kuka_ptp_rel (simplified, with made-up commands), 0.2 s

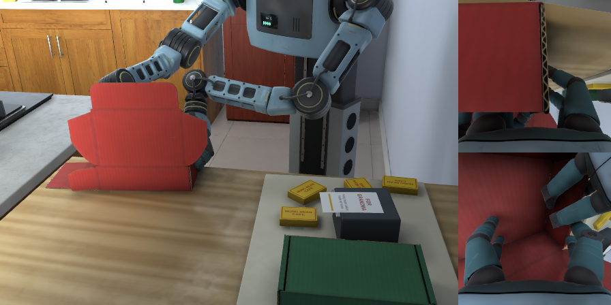R joints 56 -2 -31 40 52 -97 -105, 544 -22 55, -25 40 -88, -57 68 47, 105, tips 18 -63 131, 19 58 133, -19 63 131, -19 -63 131. L joints 37 -3 -67 80 -11 -106 6, 492 15 38, 53 43 -73, -62 79 1, 5, tips 18 14 130, 19 -7 131, -19 -7 129, -19 14 130. Torso joints 758. Base. Camera 1214 876 616, -63 -64 -44, -70 72 -3

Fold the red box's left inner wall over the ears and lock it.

R: PTP_REL {A1 -0.11, A2 0.44, A3 0.12, A4 2.24, A5 -0.02, A6 -1.15, A7 1.29}
R: GRIP(89.1)
R: SET_thumb({thumb_x 0.0, thumb_y -1.1, thumb_z 0.0})
R: SET_index({index_x 0.0, index_y 4.0, index_z 0.8})
R: SET_ring({ring_x 0.0, ring_y -1.6, ring_z 0.0})
L: PTP_REL {A1 -0.02, A2 0.00, A3 -0.03, A4 0.06, A5 -0.03, A6 -0.06, A7 0.02}
L: GRIP(6.7)
L: SET_thumb({thumb_x 0.0, thumb_y 5.3, thumb_z 0.9})
L: SET_index({index_x 0.0, index_y -9.9, index_z 3.4})
L: SET_middle({middle_x 0.0, middle_y -7.1, middle_z 2.2})
L: SET_ring({ring_x 0.0, ring_y 7.2, ring_z 1.8})
